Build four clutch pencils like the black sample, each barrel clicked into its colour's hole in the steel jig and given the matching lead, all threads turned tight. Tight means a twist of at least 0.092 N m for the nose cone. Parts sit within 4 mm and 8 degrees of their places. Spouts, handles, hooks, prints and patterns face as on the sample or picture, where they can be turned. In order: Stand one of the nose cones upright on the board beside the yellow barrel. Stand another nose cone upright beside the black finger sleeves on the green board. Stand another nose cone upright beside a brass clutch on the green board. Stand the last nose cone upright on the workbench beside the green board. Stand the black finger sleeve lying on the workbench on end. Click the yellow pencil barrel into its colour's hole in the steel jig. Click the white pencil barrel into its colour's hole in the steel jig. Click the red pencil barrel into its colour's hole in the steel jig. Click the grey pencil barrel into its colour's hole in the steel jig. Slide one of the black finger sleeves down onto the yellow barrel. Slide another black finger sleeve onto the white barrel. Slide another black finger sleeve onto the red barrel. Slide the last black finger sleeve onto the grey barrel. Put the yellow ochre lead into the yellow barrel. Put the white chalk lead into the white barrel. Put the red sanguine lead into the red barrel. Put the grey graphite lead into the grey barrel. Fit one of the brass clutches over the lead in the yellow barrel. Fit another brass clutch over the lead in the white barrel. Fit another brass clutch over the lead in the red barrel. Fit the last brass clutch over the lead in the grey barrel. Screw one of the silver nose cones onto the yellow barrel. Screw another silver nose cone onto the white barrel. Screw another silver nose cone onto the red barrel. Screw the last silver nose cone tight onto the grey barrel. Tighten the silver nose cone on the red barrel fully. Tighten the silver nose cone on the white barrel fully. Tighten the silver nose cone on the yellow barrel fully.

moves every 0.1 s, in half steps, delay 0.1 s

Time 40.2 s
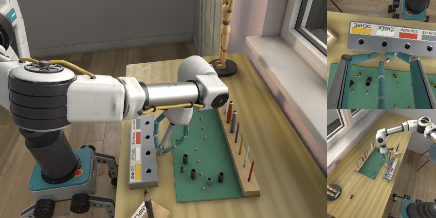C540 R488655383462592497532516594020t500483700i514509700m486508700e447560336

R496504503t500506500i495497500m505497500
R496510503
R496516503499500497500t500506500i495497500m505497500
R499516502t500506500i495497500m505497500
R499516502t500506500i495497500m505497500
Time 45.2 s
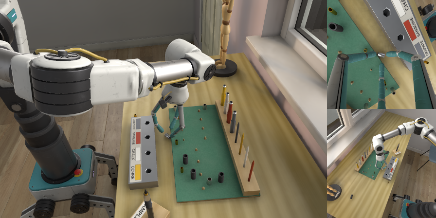C540 R494658407480598498451492587033t500477699i519511700m481512699e453560344

R499498502500500500500t500502500i498498500m502498500
R497504501t500504500i497498500m503497500
R496512500500498500500i497498500m503497500
R494518499i496498499m503498499
R494518499500498500500t500506498i491495497m508495497
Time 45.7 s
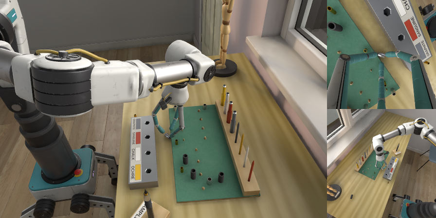C540 R494660407480598498450492586025t500481699i516509699m484509699e453561344

R491512500t500501500i498499500m501499500
R488506501t500504499i495497499m505497499
R487502500t500497502i505503502m496503502
R487502500t500498501
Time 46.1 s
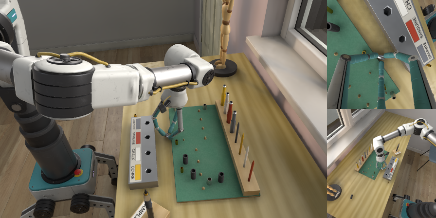C540 R493662406480598498450491586015t500484698i511506698m488507698e452562343

R488506501
R493512501
R495510502
hold
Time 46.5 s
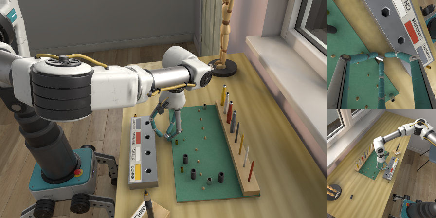C540 R492664406480598498450491586024t500481700i515509700m484509699e452562343

hold
hold
R497498501504484500500t500502500i499500500m501499500
R497498501506468501500t500504499i495497499m505497499
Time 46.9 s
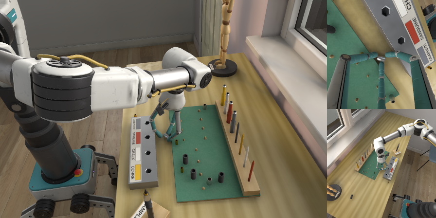C540 R492664406480598498448491585023t500482700i515509700m484509699e452563343

R496496503509456500500t500502500i499499500m501499500
R498496504509454500500
R498496504506466501500i501501500
R499498502
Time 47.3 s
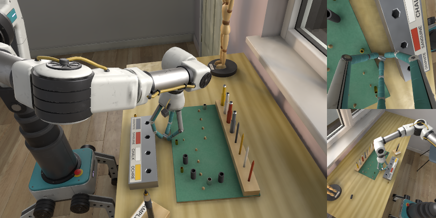C540 R491664407480598498430487570019t500485699i514508699m486508699e452563343

hold
Rt500502500i498499500m502499500
Rt500504500i496498500m504498500
hold
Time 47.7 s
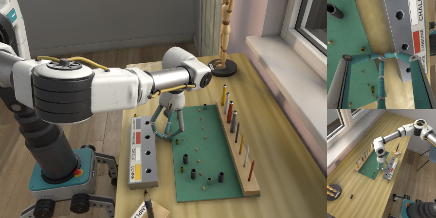C540 R492664407480598498428487568016t500486699i513508699m487508699e452563343

Rt500504500i501500500m499500500
Rt500502499i495497498m504498498
Rt500506498i490494496m510495496
Rt500505498
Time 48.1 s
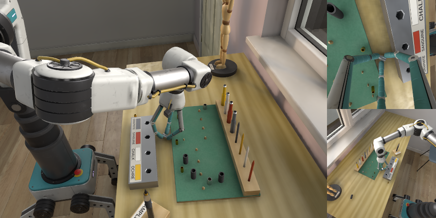C540 R492664407480598498428486568013t500489699i512507699m488507699e452563343

Ri490495497
Ri490496497
hold
Ri490497497
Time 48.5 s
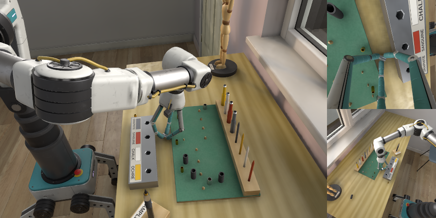C540 R492664407480598498428486568012t500489699i512506699m488506699e452563343

hold
hold
R496484509501496494500
R495472520500494487500
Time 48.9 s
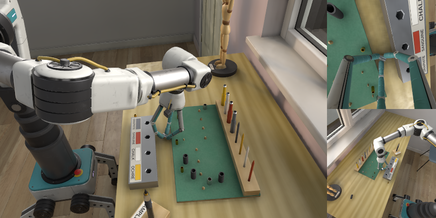C540 R492664407481598498427487567012t500489699i512507699m488506699e452563343

R490464540499486473500
R484468557498482462500e496462498
R481474568497476454500
R479480576495474449500m509498498
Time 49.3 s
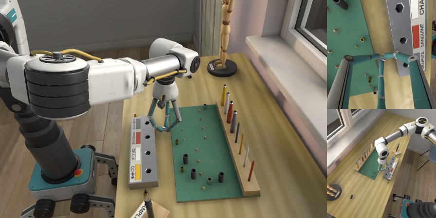C540 R491659414499600497420502561012t500489699i512507699m488506699e452558343

R480486579494474448500
R480488579492474447500
R481492577489474448500
R481492577487474449500m510497497
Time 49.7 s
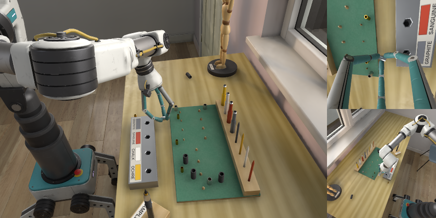C540 R490657426529595494417529547012t500490699i512507699m488507699e456553350

R481496577485474448500e547484606
R483498578483476448500
R483500578482478449500
R483502578480478448500
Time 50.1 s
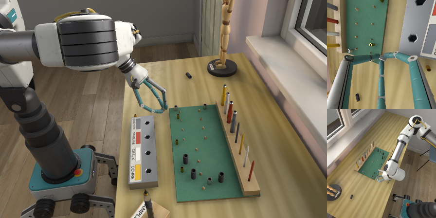C540 R490656439556582492423556532012t500490699i512507699m488507699e464551370

R483508578478480448500
R483512578478480448500e523544675
R484520576478484449500e510562675
R485528573479486452500e498568667
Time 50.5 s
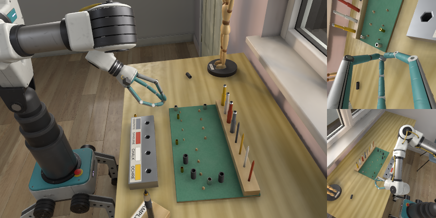C540 R489657451578561490440579516012t500490699i512507699m488507699e469558398

R488536558480488462500e491570631
R492538540486492473500e487562591
R495530520492496485500
R497522507
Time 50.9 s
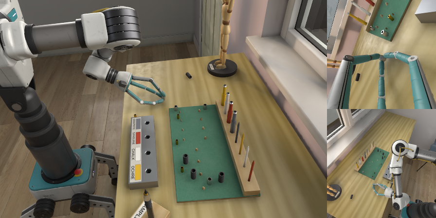C540 R488662459589545490455589505012t500490699i512507699m488507699e467568416

hold
hold
hold
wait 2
Rt500503499i489497496m511496496
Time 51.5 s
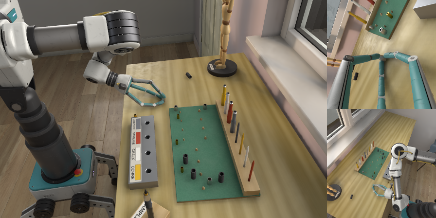C540 R488664459589545490456590505012t500490699i512507699m488507699e467570417

hold
hold
Rt500501499i495498498m505498498
Rt500501500i501500500m500500501
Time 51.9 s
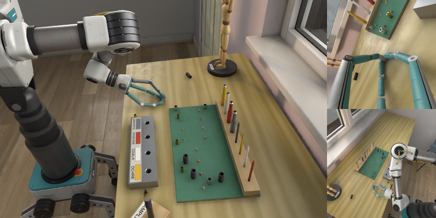C540 R488664459589545490456589505012t500489699i512507699m488507699e467570417

Rt500499500m499501500
Rt500498500i501501500m499501500
Rt500497500i501501500m498501499
Rt500497500i502502500m498502500
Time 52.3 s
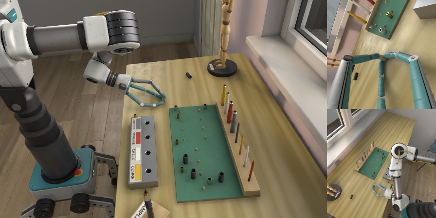C540 R488664459589545490456589505016t500487698i514508699m487508699e467570417

Rt500492501i507504500m493504500
Rt500492500i508505500m492505500
Rt500494500i509505500m492505500
Rt500497500i507505501m494505501
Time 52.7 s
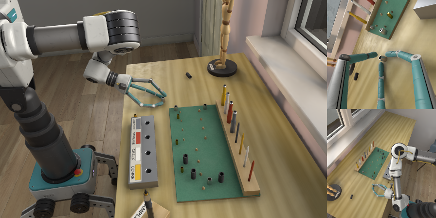C540 R488663459589544490456590505030t500479699i519510698m481509698e467570417

Ri505505501m495505501
R498498499
Ri504506502m496505502
R497498501i503506502m497505502
R499490502
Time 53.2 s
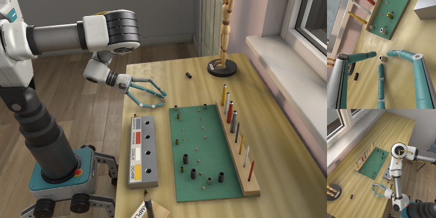C540 R488663459589544490456590505035t500478699i522511699m478511699e467570417

R499474502m498505501
R505456509506502505500i501504501m499504501
R517436524516508512500i498499500m502499500
R533434542529514523500i499498499m501498499
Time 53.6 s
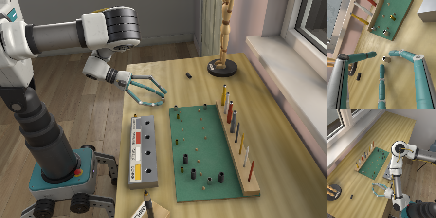C540 R489658460588547490453588508039t500478699i523516700m477515700e468565414

R548446558540520532500t500504499i493494497m507494497e507456424
R558464570547526540500t500501500i497497499m503497499e507480421
R564478575548530543500t500501500i497497499m503497499e505500434
R566488576547532545500t500505499i493496499m507496499e503520446
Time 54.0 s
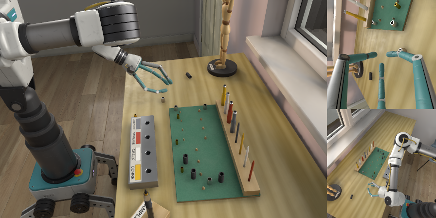C540 R497652470575566492440572535030t500479699i519511699m482511699e469560403

R566496576547536547500t500499500i500500501m500500501e502532468
R566500576545538546500t500504499i496497499m504497499
R566502576540540546500t500496501i504502501m496502501
R568504577538542547500
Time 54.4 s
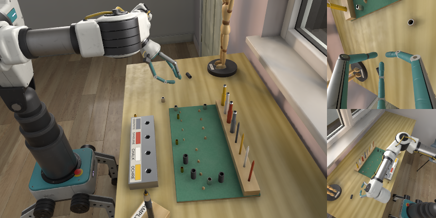C540 R507654483553585497436543563022t500482698i515509698m485508698e469566400

R568506577535544548500
R567508574531544546500
R566510571527544546500
R557508562520540541500
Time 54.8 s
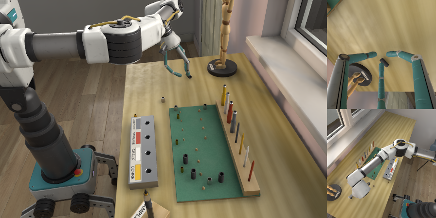C540 R516656495528596502447513584029t500479699i519511699m482510699e468574410

R545508550515534534500
R528504533509524522500
hold
hold
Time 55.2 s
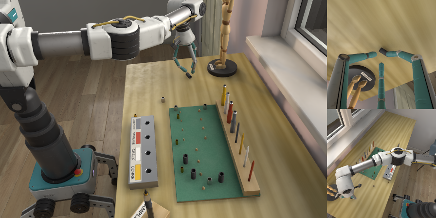C540 R522657502512599506460500592029t500479699i519511699m482510699e465577423

hold
R500498500501500498500
hold
R498500499500500500500t500502500i498499500m501499500
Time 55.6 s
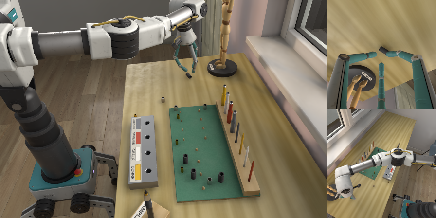C540 R522657503513599506460499592029t500479699i519511699m482510699e465577422

R495504496497502507500i496498499m503498499
R494508493493504514500t500506499i492495498m508495498
R495512491491504520500t500501500i499500500m501500500
R494514488491504520500t500504499i496498499m504498499
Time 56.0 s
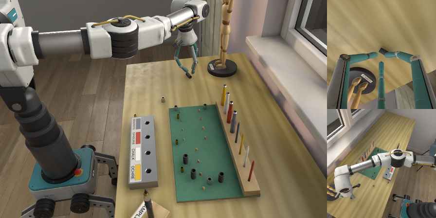C540 R521659501506600503462499592018t500483699i513507698m487507698e463578427

R493518492t500498501i504502502m496503502
R494522495497502507500t500498501
R496526498
R497524501
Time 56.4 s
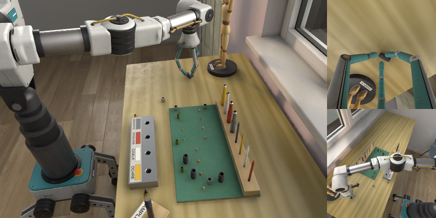C540 R520662500500600501463499593025t500481700i516509700m484510700e461579433

R497516501
hold
hold
Rt500503500i497499500m503498500
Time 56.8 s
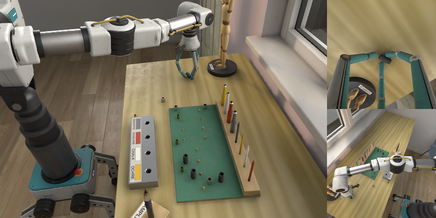C540 R521665500500600500463500593025t500481700i517509700m483510700e461580434

Rt500505500i495497500m505497500
Rt500505500
Rt500505500i495497500m505497500
Rt500505500i499500500m501500500
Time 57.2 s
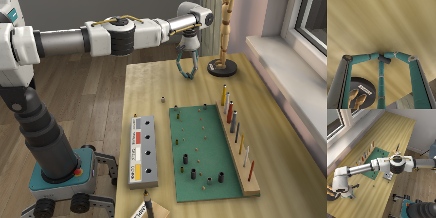C540 R521665500500600500463500593016t500487700i513507700m487507700e461580434

Rt500505500
Rt500505500
Rt500502499i495497498m505497498
Rt500505498i489493496m511493496
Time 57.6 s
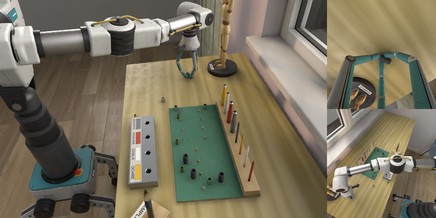C540 R521665500500600500463500593013t500491700i513508700m487508700e461580434

Rt500505497i488493495m512493495
Ri489495496m511495496
hold
Ri489497497m510497497
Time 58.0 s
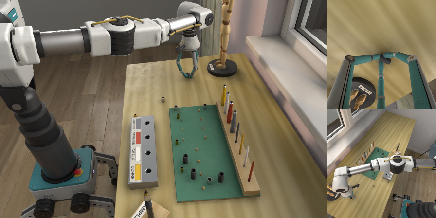C540 R521665500500600500463500593010t500492698i512505699m488506699e461580434

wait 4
R496498500
hold
hold
hold
R495490496504486500500t500504499m511497496
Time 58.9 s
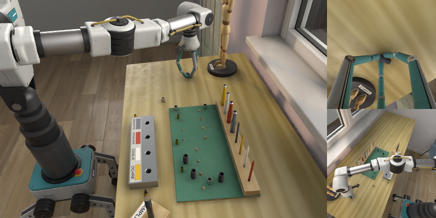C540 R520665500500600500463499593010t500492698i512506700m488506699e461580433

R493484492513468500500
R490480484526440497500
R486484478538416494500
R485488471546400487500
